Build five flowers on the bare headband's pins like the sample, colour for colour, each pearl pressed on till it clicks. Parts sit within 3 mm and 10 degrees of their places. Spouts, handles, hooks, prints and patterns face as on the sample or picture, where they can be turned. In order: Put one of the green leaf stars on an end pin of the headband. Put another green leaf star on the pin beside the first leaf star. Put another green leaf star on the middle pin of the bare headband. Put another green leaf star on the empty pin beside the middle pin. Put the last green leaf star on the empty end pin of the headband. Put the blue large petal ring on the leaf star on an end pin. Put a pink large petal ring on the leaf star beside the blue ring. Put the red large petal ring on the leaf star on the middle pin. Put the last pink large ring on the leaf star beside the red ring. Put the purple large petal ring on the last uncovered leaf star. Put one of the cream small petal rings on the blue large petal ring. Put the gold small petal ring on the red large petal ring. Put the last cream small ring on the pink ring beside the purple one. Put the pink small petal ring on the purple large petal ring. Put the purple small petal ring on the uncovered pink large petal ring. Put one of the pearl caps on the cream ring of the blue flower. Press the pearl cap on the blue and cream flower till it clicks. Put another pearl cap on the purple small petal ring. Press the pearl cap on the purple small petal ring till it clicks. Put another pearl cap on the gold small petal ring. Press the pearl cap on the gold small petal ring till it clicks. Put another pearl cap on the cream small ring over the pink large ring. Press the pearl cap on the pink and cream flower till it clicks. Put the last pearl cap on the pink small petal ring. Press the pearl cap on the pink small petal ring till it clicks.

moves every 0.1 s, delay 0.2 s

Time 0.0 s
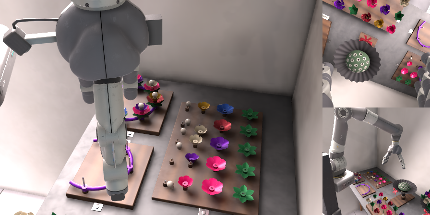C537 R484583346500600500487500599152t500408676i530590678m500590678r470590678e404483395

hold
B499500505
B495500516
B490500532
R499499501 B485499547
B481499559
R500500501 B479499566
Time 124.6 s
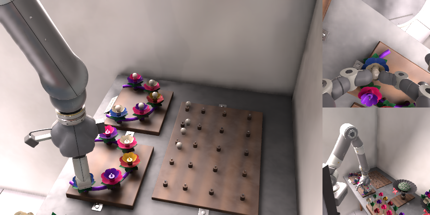C537 R454673409500600500472500596009t500481658i530595676m500513660r470595676e413515399

Rt500498500i500501500m500502500
Rt500496499m500503499
Rt500496500m500504500
R500499500i500505497m500504500r500505497
R500495500t500500501i500516491m500503500r500517491
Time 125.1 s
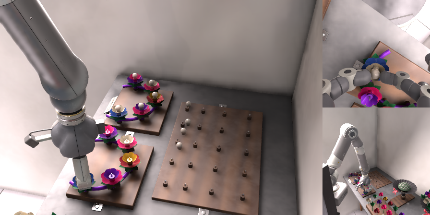C537 R454673409500600500472500596014t500479657i530596676m500516660r470595676e413515398

R500492499i500517490r500520489
R500494499t500501500i500516489r500518488
R500498500i500513490r500511492
Ri500511491
hold
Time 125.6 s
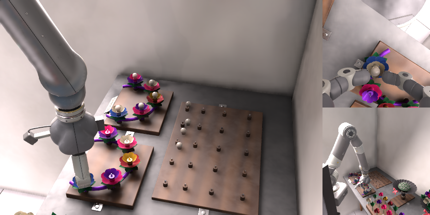C537 R454671409500600500472500596019t500478658i530615665m500520660r470616664e410514399

Rt500504500i500504497m500496500r500507494
Rt500505500m500495500
R500501500m500495500
Rt500504500m500495500
Rt500503500m500495500
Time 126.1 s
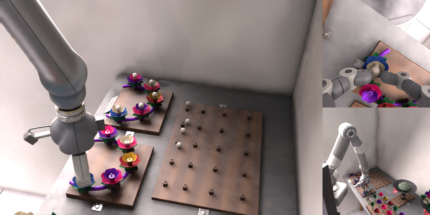C537 R454671409500600500472500596012t500481658i530625657m500516660r470624658e410514399

Rt500503500m500495500
Rt500504500m500495500
Rt500499500m500499500
R500502500t500502498i500498501m500496497r500499501
R500503500i500497503r500497502
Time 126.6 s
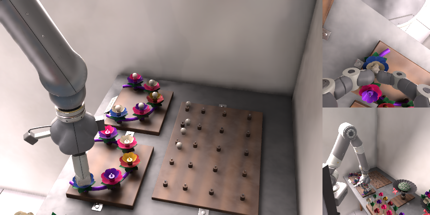C537 R454671409500600500472500596002t500485658i530625657m500510660r470625657e410514399

R500504500t500503498i500497503m500495498r500496503
R500507500t500503499i500494504m500496499r500497503
R499509500i500498502r500495504
R499511501
R499514501i500503497r500497502
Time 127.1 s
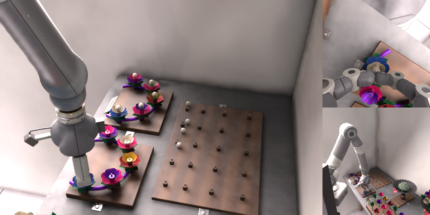C537 R455672409500600500472500596000t500486655i530618663m500507657r470621660e412514399

R499515501r500499501
R499516501
R499516501
hold
hold
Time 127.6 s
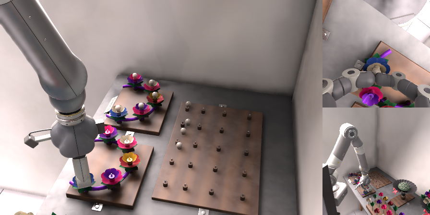C537 R455673409501600500472500596000t500486652i530614666m500508653r470617664e413515399

R499505502t500501504i500503498m500498505
R500495502t500497505i500507494m500504506r500503497
R503489504t500493504i500509492m500511505r500507494
R509486507500503500500t500492502i500509492m500513503r500508493
R523492515500511500500
R535499523500519500500
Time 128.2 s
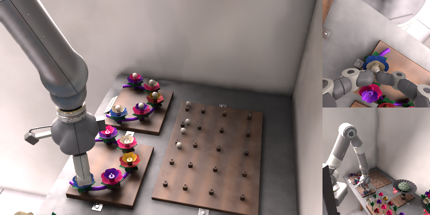C537 R455670409500600500472500596005t500483657i530617664m500512659r470619661e410514399

R541503527500525501500i500503497
R542504527500527500500i500503497
R541504527500528499500i500503497
R541504528500528499500i500503497e528515514
R541504528500527500500i500503497
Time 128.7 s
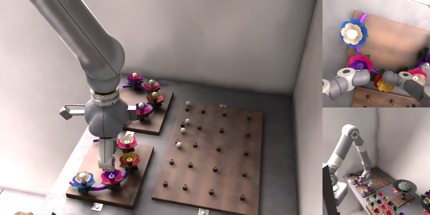C537 R473669421499600500509500600020t500477657i530619662m500521660r470625657e421518405

R541504527500527500500i500503497
R542504527500528499500i500504497
R541505528500528499500
R540506527500527499500i500505495
R538508525500525499500i500505496
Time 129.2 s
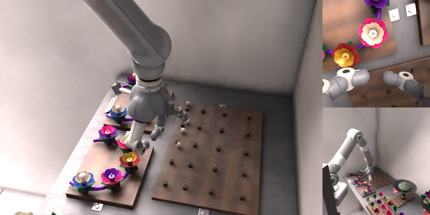C537 R496671436499600500559501581020t500477658i530617664m500521660r470625657e436527414

R529513519500518499500i500505496
R517516511500510499500
R507511504i500504496
hold
hold
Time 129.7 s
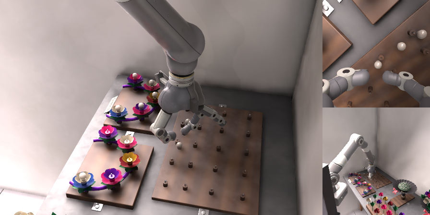C537 R514677447499600499585501552020t500477658i530623659m500521660r470625657e448538425

hold
R500507500
R500514500
R501516500
R500513499
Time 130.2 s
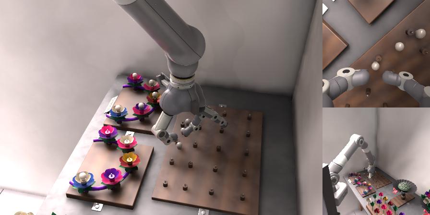C537 R514679448500600500585500552020t500477658i530625657m500521660r470625657e449540425

R500508499
R500505500
hold
hold
hold
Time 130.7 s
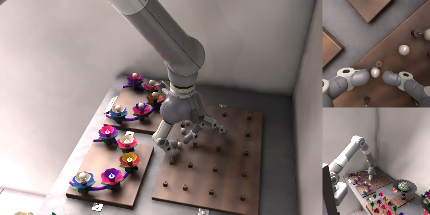C537 R514685448500600500585500552020t500477658i530625657m500521660r470625657e452543425

Rt500504500m500496500
R499501500t500505500m500495500
Rm500495500
Rt500504500m500495500
Rm500495500
Rt500499500m500499500
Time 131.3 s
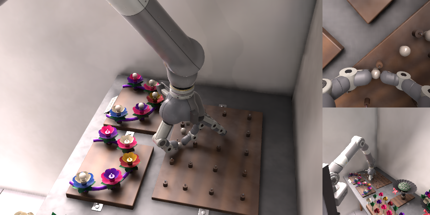C537 R514685448500600500585500552012t500481658i530625657m500516660r470625657e452543426

Rt500500499i500497503m500497498r500497503
R500499500t500502498i500493506m500495496r500493506
R500493500i500493506r500493506
R499485499500501500500t500504498i500492506m500495498r500492506
R493477494500505500500i500492506r500492506
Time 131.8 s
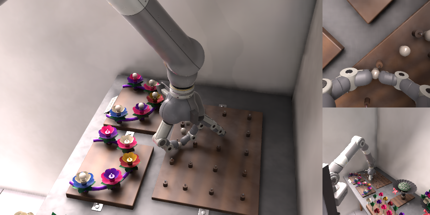C537 R514685448500600500585500552009t500481657i530620661m500514659r470620661e451543426

R486473487500509500500i500492506r500492506
R477477480501513500500i500492505r500492505
R471485475501516500500i500492505r500492505
R469491473500518501500i500492505r500492505
R469493472499518501500i500492505r500492505
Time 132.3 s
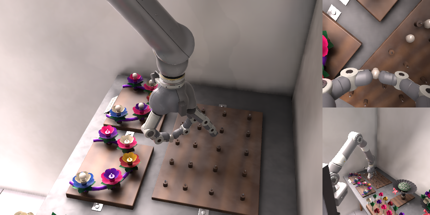C537 R506673441501600500593499538008t500482657i530608669m500514660r470608669e443533423

R468494472500517501500i500493504r500492504
R467494472500517501500
R468494471500517500500
R469494472500517500500r500497501
R468495472500517501500
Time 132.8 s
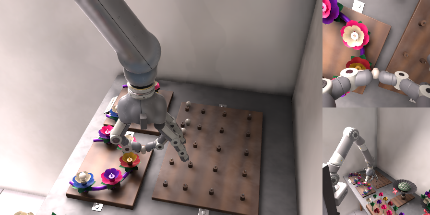C537 R489670426500600500600500505008t500482657i530599675m500514660r470597675e431522419

R469496473500516501500
R476500478499512501500
R483505485499507501500
R492505492
R497502498
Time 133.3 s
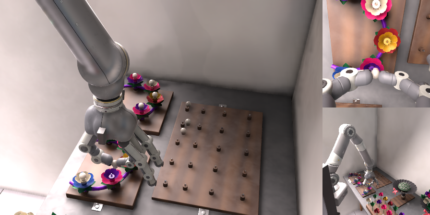C537 R473668412500600500597500478008t500482657i530598675m500514660r470595676e420516416

R499500500500500500500
hold
hold
R501503501
R500506501
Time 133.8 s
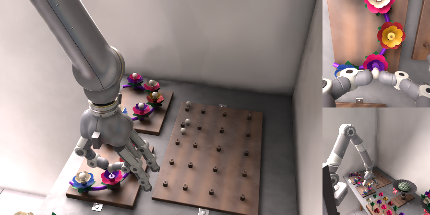C537 R471669411500600500597500476008t500482657i530598675m500514660r470595676e420516415

R500507500
R500506500
R500505500
hold
hold
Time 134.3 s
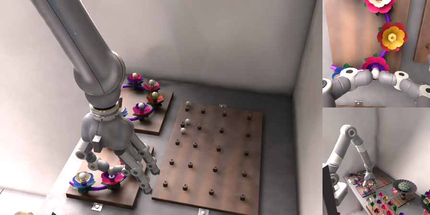C537 R472672411500600500597500476008t500482657i530598675m500514660r470595676e423517415

hold
R500501500t500502500m500497499
Rt500499500m500499500
Rt500498500m500502500
Rt500497500m500503500
Rt500496500m500504500
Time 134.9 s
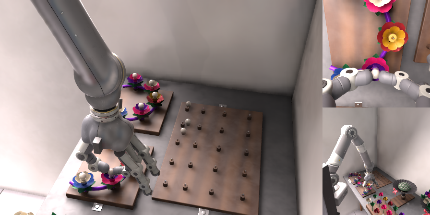C537 R472673411500600500597500476009t500482658i530598675m500514660r470595676e423517415

Rt500498500i500506497m500504500r500507497
R500496500i500515491m500503500r500518490
R500492500i500520487m500502500r500520489
R500494500i500517487r500518488
R500498500i500510492r500512490
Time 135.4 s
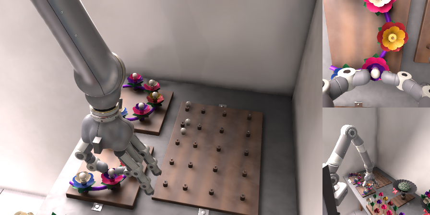C537 R472672411500600500597500476017t500478658i530605672m500519660r470602673e423517415

Ri500507494r500505496
Rr500503497
Rt500504500m500495500r500507494
Rt500505500i500501499
R500501500i500501499m500495500
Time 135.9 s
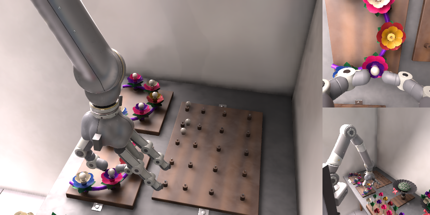C537 R472671411500600500597500476018t500478658i530623658m500520660r470619662e421516415

Rt500504500m500495499
Rt500503500m500495500
Rt500503500m500495500
R499501500t500504500m500495500
Rt500499500m500499500
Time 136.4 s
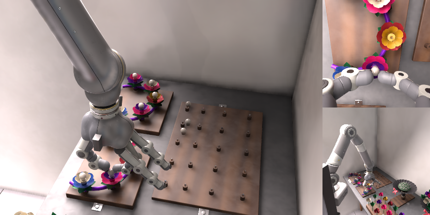C537 R472671411500600500597500476005t500484658i530625657m500512660r470625657e422516415

Rt500502498i500498502m500495497r500499501
R500503500i500495504r500497502
R500504500t500503499r500496503
R500507500i500496503m500497499r500497503
R500509500i500496503r500495504
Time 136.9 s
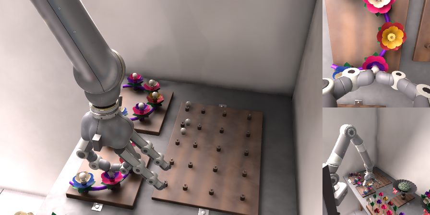C537 R472671411500600500597500476000t500485657i530623659m500508658r470623658e422517415

R501511500
R501514500
R501516500
R501517500i500499501
R501517500
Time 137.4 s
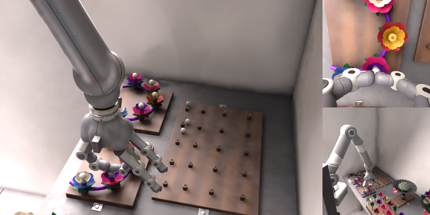C537 R471672411501600500597499476000t500486654i530617663m500507655r470617663e423517415

hold
hold
R501506500t500501503i500501499m500499504e503503496
R501496500t500497504i500504497m500505505r500504497
R503490503t500493504i500507494m500511505r500507494
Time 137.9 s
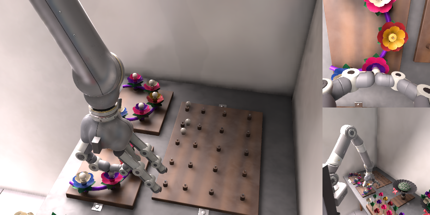C537 R471672411501600500597499476000t500486653i530616664m500507654r470616664e423517415

R506488507t500492503i500508494m500513503r500508494
R515493517500498500500
R524500527500496500500
R530506534500495500500
R532507537500494500500
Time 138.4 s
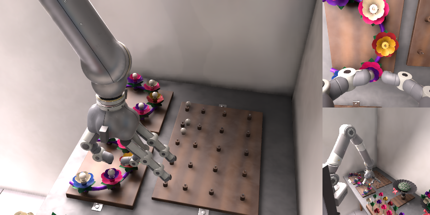C537 R476668416500600500598500478018t500478658i530625657m500520660r470625657e421516416

R532507537500494500500
R532508536500494500500
R532508536500494500500
R532508537501495499500
R532508537501495499500
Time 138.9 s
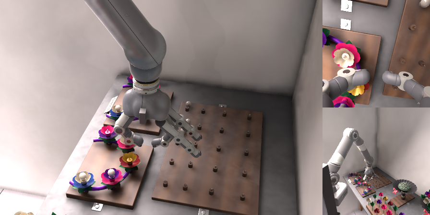C537 R494672436499600500599501489020t500477658i530625657m500520660r470625657e433524424

R532508536500494499500
R531507535500494499500
R529507533500495499500
R524505526500496499500
R517504519
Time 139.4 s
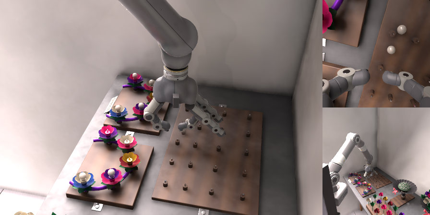C537 R512677456499600500600501499020t500477658i530625657m500520660r470625657e445536434

R508502510
hold
hold
hold
R501507500
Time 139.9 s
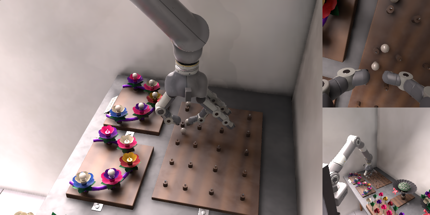C537 R518678463500600499600500502020t500477658i530625657m500520660r470625657e449543439

R501513500
R500515499
R499512499
R499509500
R500506500
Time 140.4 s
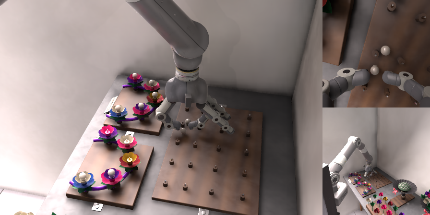C537 R518683463500600500600500502020t500477658i530625657m500520660r470625657e451545439

hold
R500500500
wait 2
Rt500506500m500496500
R499501500t500507500m500495500
Rm500495500
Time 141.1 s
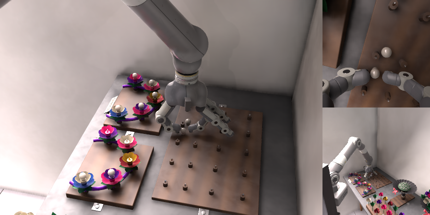C537 R518685463500600500600500502020t500477658i530625657m500520660r470625657e452547439

Rt500504500m500495500
Rt500499499m500499499
Rt500500499i500497503m500496498r500496503
Rt500502498i500493506m500495497r500493506
R500499501i500493506r500493506e501500495
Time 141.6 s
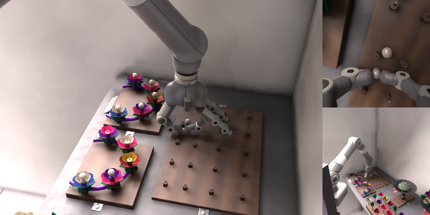C537 R518685463500600500600500502009t500483658i530625657m500516661r470625657e452547439

R500493500t500504498i500492506m500495498r500492506e499497495
R499486498i500492506r500492506
R491483491500501500500i500492506r500492506
R482483482500503500500i500492505r500492505
R474485472500505501500i500492505r500492505
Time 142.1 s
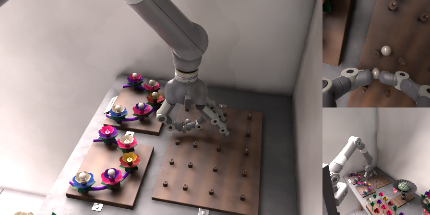C537 R518682462500600500600500502008t500483658i530615665m500515660r470614665e451545438

R470487466500507501500i500492505r500492505
R467488465500508500500i500492504r500492505
R467488465500507500500
R467488465500507501500
R468488465500507501500i500495502m500494498r500499500
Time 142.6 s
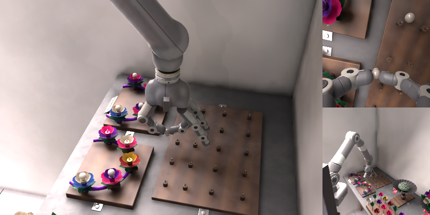C537 R504675448501600500600499492008t500483658i530602673m500515660r470602673e440531431

R469488466500507501500
R470490468500507501500
R477497475500505501500r500498501
R485503483
R493503492499501501500
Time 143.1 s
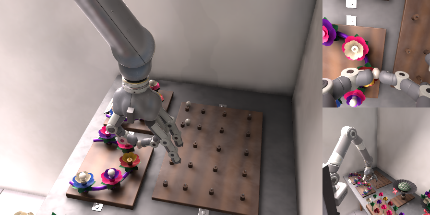C537 R486668429501600500598499479008t500483658i530595676m500515660r470599675e427520422

hold
hold
R500501500
hold
R499503500
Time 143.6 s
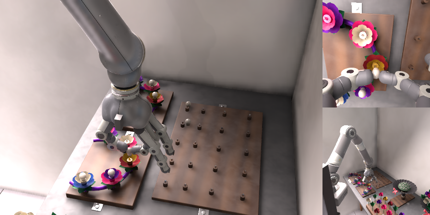C537 R482669425500600500597500476008t500483658i530595676m500515660r470597676e425519421

R499506500
R499508500
R500507500
R500504500
R500502500
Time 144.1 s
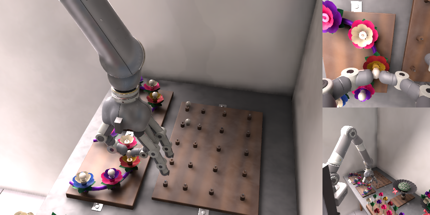C537 R481671425500600500597500476008t500483658i530595676m500515660r470597676e427520421

hold
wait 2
R500500500t500502499m500497498
R500501500t500499500m500499500
Rt500498500m500502500
Rt500497500m500503500
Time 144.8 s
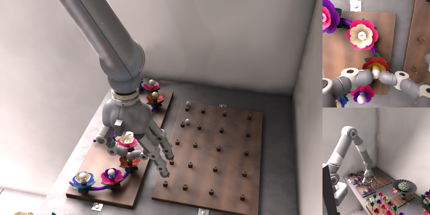C537 R481673425500600500597500476008t500483658i530595676m500515660r470597676e428521421

Rt500496500m500504500
R500499500m500504500
R500495500i500514493r500514492
R501492500i500520489r500520488
R500494501i500519488r500520487
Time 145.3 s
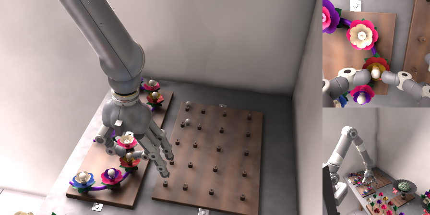C537 R481673425500600500597500476017t500479658i530596676m500519660r470597676e428521421

Ri500515489r500513490
R500500500i500511492r500509493
Ri500507494r500506495
Rt500504500i500503497m500496500r500504496
R500501500t500505500i500502498m500495500
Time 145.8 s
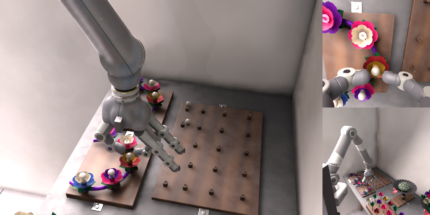C537 R481671425500600500597500476019t500478658i530623659m500520660r470622659e426519421

Rm500495500
Rt500504500m500495500r500503497
Rt500503500m500495500
R500501500t500503500m500495500
Rt500504500m500495500
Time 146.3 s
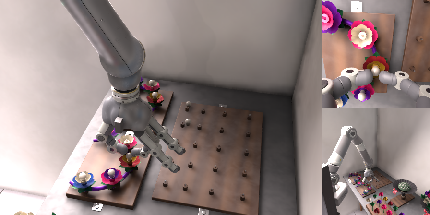C537 R481671425500600500597500476007t500483658i530622660m500514660r470620661e427520421

Rt500500499m500499499
Rt500502498i500501499m500495497r500503497
R500503500i500499500r500501499
R500504500t500503499m500495498
R500507500i500501499r500501499
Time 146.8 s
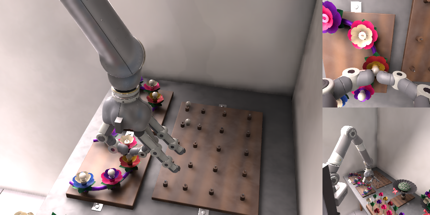C537 R482671425500600500597500476001t500485657i530621660m500510659r470619662e427520421

R500510499i500503498
R500513499m500497500
R500515499m500496500
R500517499
R500518499
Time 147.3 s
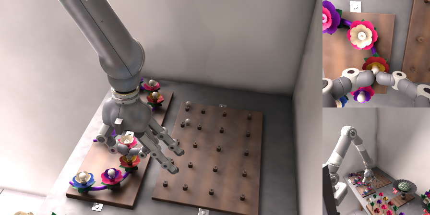C537 R482672425500600500597500476002t500485655i530619662m500510657r470617664e428520421

R500518499
hold
hold
R500507499t500502502m500497502r500502499
R500497500t500500501m500499500r500501500
R502491502t500498499m500501499
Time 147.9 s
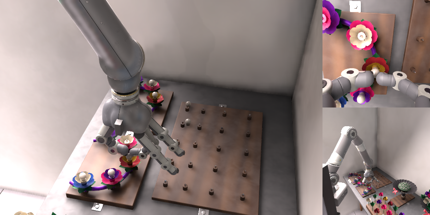C537 R482672425500600500597500476002t500484654i530620661m500510655r470616664e428521421

R505488507500502500500t500495499m500507500
R514493517500506500500t500495501i500503498m500509502r500504497
R522501527500511500500t500496503i500504497m500508504r500506495
R526506532500515500500t500497503i500503497m500505503r500506495
R527507532500516500500i500502498m500503502r500504496
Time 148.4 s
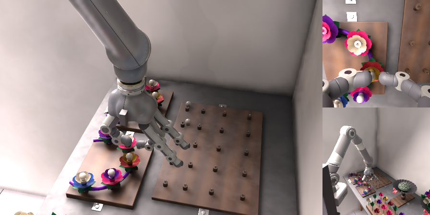C537 R486669430500600500595500470012t500480655i530622660m500516657r470619662e427520423

R527507533500516499500m500502501e518516519
R527507533500517499500t500499501r500502498
R527507533500517499500i500501499
R526508533500516500500r500503497
R527508533500516500500r500505496
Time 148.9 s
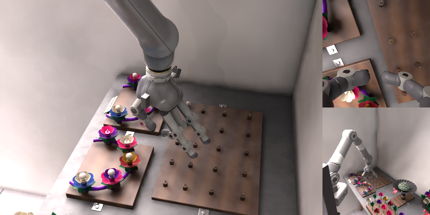C537 R501672448500600500581500441019t500478657i530624658m500520660r470621661e436528434

R527508532500517499500
R527507532500517499500
R525507532501515499500
R521506526501510499500r500502498
R515504519500506499500
